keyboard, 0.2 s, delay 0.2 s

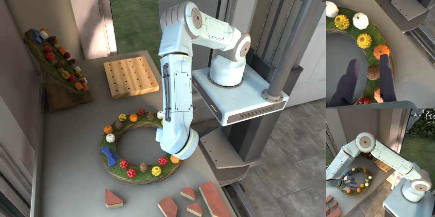R 68 631 519, 12 74 66, 98 0 -18, 33. Base. Camera 724, 0 69 72, 100 0 0

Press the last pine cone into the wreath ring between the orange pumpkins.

> d23 r30 w34 z38
